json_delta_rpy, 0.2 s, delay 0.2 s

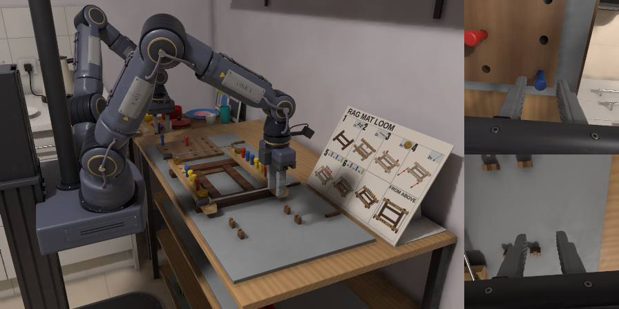R 460 -379 154, 0 0 -100, 0 -100 0, 35. L 355 387 99, 0 -1 -100, -100 1 0, 36. Base. Camera -33 -1215 645, 37 85 -38, 91 -41 -1

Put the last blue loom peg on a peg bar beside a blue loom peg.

{"left": {"position": {"x": 0.0, "y": 0.4, "z": 0.6}}}
